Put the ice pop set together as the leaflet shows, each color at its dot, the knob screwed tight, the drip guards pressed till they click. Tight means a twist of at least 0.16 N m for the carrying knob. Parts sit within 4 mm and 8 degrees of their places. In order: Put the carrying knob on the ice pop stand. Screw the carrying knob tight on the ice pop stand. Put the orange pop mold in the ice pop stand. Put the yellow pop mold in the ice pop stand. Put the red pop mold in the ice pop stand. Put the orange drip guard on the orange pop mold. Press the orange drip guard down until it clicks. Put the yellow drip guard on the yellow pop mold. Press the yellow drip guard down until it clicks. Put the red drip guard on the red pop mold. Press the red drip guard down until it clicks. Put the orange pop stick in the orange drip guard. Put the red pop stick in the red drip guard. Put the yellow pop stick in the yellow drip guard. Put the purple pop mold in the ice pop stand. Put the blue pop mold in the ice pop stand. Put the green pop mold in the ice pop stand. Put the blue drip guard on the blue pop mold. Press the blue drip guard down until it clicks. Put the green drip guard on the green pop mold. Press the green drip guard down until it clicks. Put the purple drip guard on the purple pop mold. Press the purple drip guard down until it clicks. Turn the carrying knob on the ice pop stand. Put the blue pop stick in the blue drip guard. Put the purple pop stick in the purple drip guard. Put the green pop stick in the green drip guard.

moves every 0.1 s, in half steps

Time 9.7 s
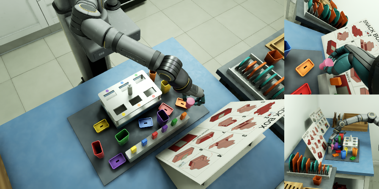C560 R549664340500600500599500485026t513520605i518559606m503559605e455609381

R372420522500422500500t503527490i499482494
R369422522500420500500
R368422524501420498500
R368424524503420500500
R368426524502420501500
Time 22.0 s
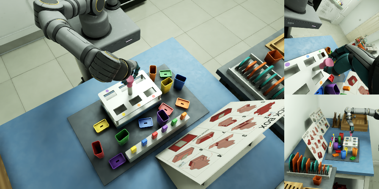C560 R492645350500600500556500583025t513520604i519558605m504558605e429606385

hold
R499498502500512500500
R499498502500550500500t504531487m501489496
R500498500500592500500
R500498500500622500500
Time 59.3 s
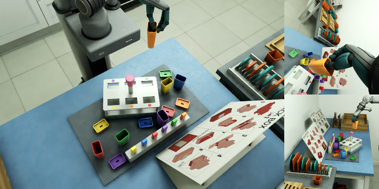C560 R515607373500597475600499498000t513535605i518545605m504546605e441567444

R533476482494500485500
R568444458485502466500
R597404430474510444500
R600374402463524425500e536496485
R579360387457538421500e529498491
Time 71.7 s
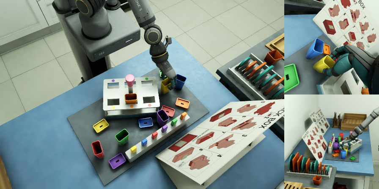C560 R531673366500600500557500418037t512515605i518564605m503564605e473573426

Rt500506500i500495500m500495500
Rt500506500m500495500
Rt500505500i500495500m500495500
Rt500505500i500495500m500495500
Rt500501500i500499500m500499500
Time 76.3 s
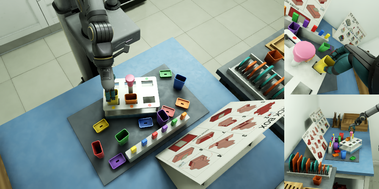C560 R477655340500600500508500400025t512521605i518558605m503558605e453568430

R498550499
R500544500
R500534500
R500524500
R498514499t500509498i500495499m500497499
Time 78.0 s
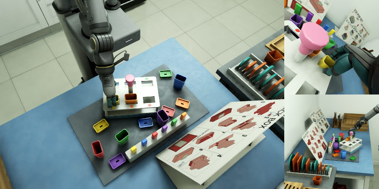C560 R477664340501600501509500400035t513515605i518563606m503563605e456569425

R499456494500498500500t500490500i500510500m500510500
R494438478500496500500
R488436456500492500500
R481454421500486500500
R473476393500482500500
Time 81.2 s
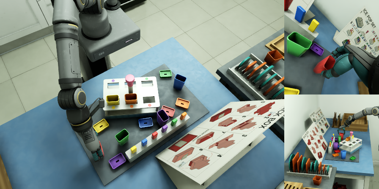C560 R466673295500600500537500407049t513508605i518570606m503569605e447593389

Rt500503500i500496500m500495500
Rt500503500i500495500m500495500
Rt500498500i500495500m500499500
Ri500495500
Rt500503499i500498499m500498499
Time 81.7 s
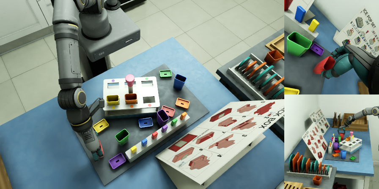C560 R466673296500600500537500407046t513507605i518565606m503566606e447593389

Rt501510499i500497499m500496499
Rt501515499i500495499m501495499
Ri499494499
Rt500513499i499492499m500494499
Ri499491499m500493499
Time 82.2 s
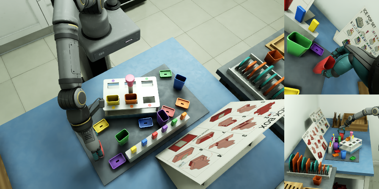C560 R466673296500600500537500407043t513510605i517565605m503565605e447593389

Ri500491499
hold
hold
R502476501
R505450504500494500500
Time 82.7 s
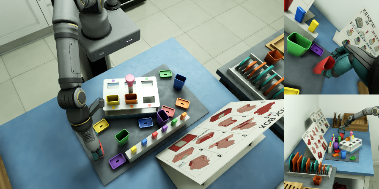C560 R466673296500600500537500407042t513509605i518564605m503564606e447593389

R515416514500480500500
R527394527500464500500
R544388548500448500500
R561392565500436500500
R578408580500430500500
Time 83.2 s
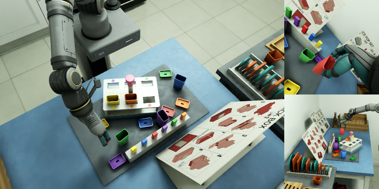C560 R473652303500600500562500422042t513509605i518564605m503564606e444585396

R588424590501428498500
R595442597501428498500
R598454603501428498500
R601462605500428500500
R603470606501428498500
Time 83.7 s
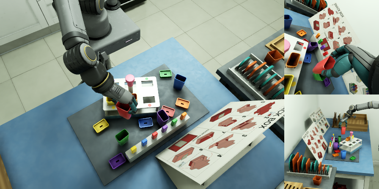C560 R492641323500600499592500461042t513509605i518564605m503564606e444579403

R603482606503428500500
R600498604503430500500
R585524587501440498500
R566546569501450498500
R541558545501466498500
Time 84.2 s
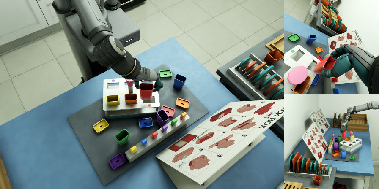C560 R509644341500600500600500502042t513509605i518564605m503564606e447578404

R522554524
R509536512500492500500
R503520502
hold
hold
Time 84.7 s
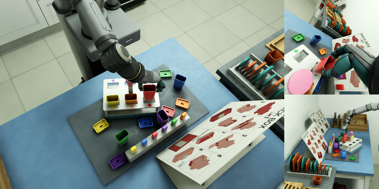C560 R512650343500600500600500508042t513509605i518564605m503564606e448580402

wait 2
R498508499
R498518499499500502500
R497532500
R499542502496498502500
R500550503496498502500
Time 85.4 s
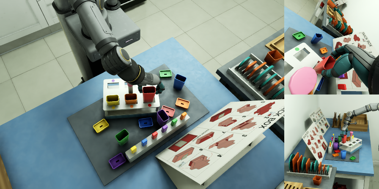C560 R511654343500600499600501508042t513509605i518564605m503564606e448581401

R500554503
R500548500
R500538500499500502500
R498526499
R500514500t501509499i500495499m500496498
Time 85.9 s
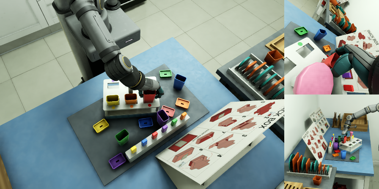C560 R512662343498600498600502509040t512511605i518563605m503563605e448583399

Rt500503500i500498500m500498500
Rt500499500i500501500m500501500
Rt500499500i500501500m500501500
Rt500498500i500502500m500502500
Rt500498500i500502500m500503500
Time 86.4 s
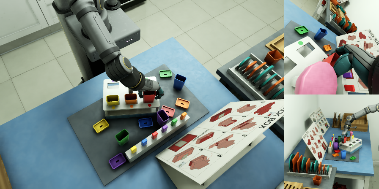C560 R512663343498600497600502509044t512509605i518565605m503565605e448583398

Rt500495500i500507500m500507500
R500500500
Rt500498500
Rt500501500
hold
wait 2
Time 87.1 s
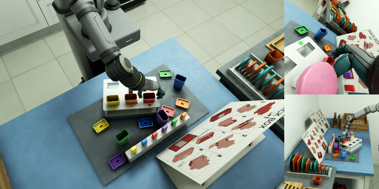C560 R512663343498600497600502509054t512506605i518572605m503572605e448583398

R500476500t500495500i500506500m500506500
R503452500
R517434500500504500500
R536434505500512500500
R570464510501520498500
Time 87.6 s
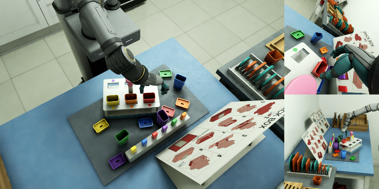C560 R514655344498600497600502507064t512501605i518578605m503578605e449580401

R598498515501528498500
R618538515501532498500
R624564517501536498500
R621588518502538497500
R611600518502538497500
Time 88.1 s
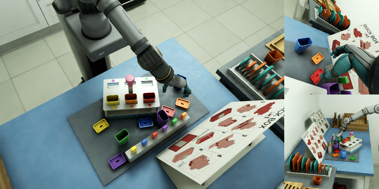C560 R538663347499600500598501482064t512501605i518578605m503578605e460583400

R588606515500534497500
R564604510500530497500
R538590506500522497500
R519572501
R507544500
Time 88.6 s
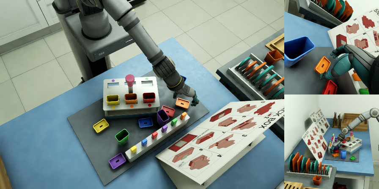C560 R549682349500600500594500466064t512501605i518578605m503578605e472591396

R502522501
hold
hold
hold
R498508499
R497516498
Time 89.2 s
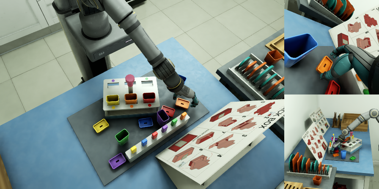C560 R549684349500600500594500466064t512501605i518578605m503578605e472593395

R497522498
R498522499
R498516499
R498512499
hold
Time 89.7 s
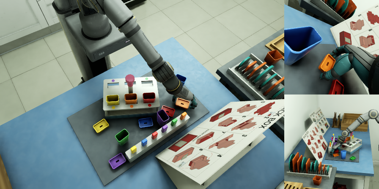C560 R549688349500600500594500466064t512501605i518578605m503578605e473595393

hold
hold
Rt500502500i500497500m500497500
Rt500504500i500495500m500495500
Rt500504500
Rt500504500i500495500m500495500
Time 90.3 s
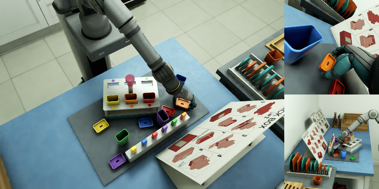C560 R549688349500600500594500466057t512504605i518573605m503573605e473595393

Rt500504500i500495500m500495500
Rt500504500i500495500m500495500
Rt500501500i500499500m500500499
Rt500506500i500497500m500499500
Rt501513500i499493500m500497500
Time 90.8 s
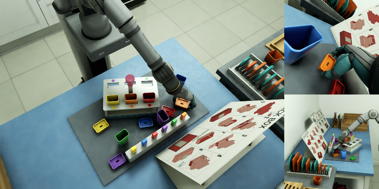C560 R549688349500600500594500466053t512505605i518571605m503571605e473595393

Rt501517499i499491499m500495499
Rt501515499
Rt501516499i500489499m500494499
hold
hold
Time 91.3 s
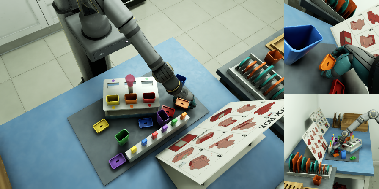C560 R549688349500600500594500466051t513507605i518570605m503571605e473595393

R497474500
R494446498500498500500
R481410496501492498500
R464388491505484496500
R437378484508478493500
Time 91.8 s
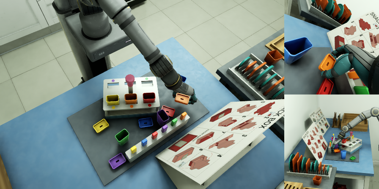C560 R545674348501600501596499471051t513507605i518570605m503571605e469590396

R414380479509474492500
R391392472509472492500
R375406470509472492500
R363422466510472493500
R357436464510472493500
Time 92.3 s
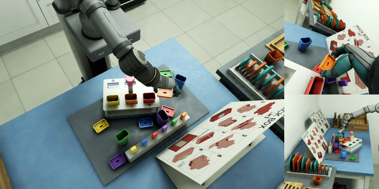C560 R523655343506600508599495489051t513507605i518570605m503571605e452583398

R356446466510472493500
R357458471512472494500t500516498
R372482485511474496500
R393506500508480496500
R426528512507486498500
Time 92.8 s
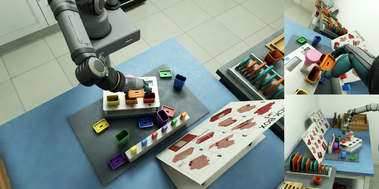C560 R498650339508599515599491505051t512507604i518570605m503571605e440585397

R456536519
R480528517
hold
hold
hold
hold
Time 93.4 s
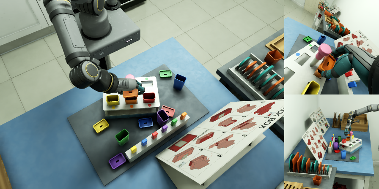C560 R494654342508598517599491507051t512507604i518570605m503571605e437585398

R501510498
R502518497
R502524497
R501522498
R500518500
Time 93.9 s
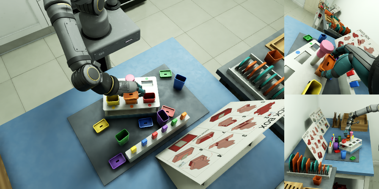C560 R494657342508598517599491507051t512507604i518570605m503571605e437586396

R498512499499498502500
R496508495496498502500
R495504494489500504500
R497506498478500509500
R499506504469500515500
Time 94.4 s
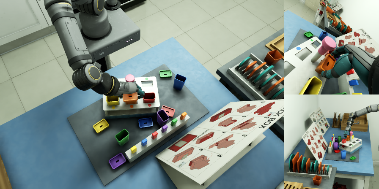C560 R493659341505599510600495508051t512507604i518570605m503571605e437585397

R504506508473500513500
R504506508
hold
R502502501
hold
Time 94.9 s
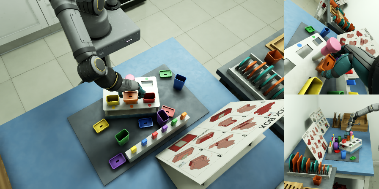C560 R494660342500600500600500509051t512507604i518570605m503571605e439581401

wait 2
Rt501512500i500492500m500496500
Rt500504500i500497500m500499500
Rt500499500i500501500m500501500
Rt500499500i500501500m500501500
Rt500498500i500502500m500502500
Rt500498500i500502500m500503500
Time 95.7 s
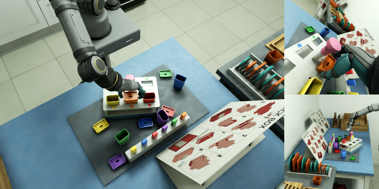C560 R494660342500600500600500509056t512504604i518572605m503573605e439581401

Rt500496500i500505500m500504500
Rt500497500
Rt501499500
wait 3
R500496500
R500484500
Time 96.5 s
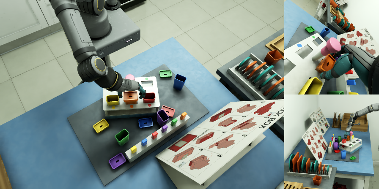C560 R494660342500600500600500509062t513502604i518577605m503576605e439581401

R500472500t500503500i500497500m500497500
R500472500t500505500i500495500m500495500
Rt500505500
R501490498t500505500i500495500m500495500
Rt500505500i500495500m500495500
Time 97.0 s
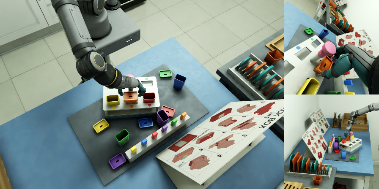C560 R494656342500600500600500509051t513508604i518571605m503570605e439580403

Rt500505500i500495500m500495500
Rt500504500i500495500m500495500
Rt500504500i500495500m500495500
Rt500504500i500495500m500495500
Rt500504500i500495500m500495500
